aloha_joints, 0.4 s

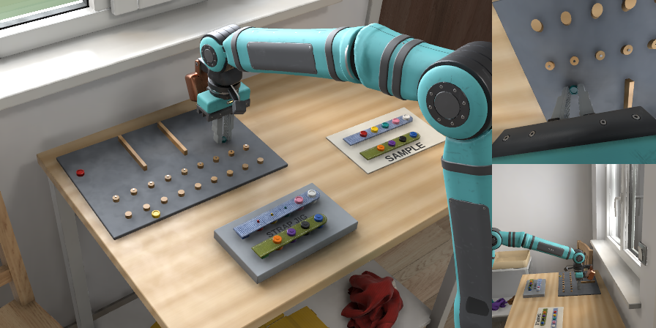R joints 10 17 95 0 68 7, 792 -134 23, 0 0 -100, 30 95 0, 16. Base. Camera 91 809 923, 43 -64 -64, -81 -59 4
[0.182, 0.294, 1.664, 0.003, 1.180, 0.123, 0.14, 0.000, 0.000, 0.000]

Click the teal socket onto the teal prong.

[0.175, 0.242, 1.648, 0.003, 1.248, 0.131, 0.00, 0.000, 0.000, 0.000]
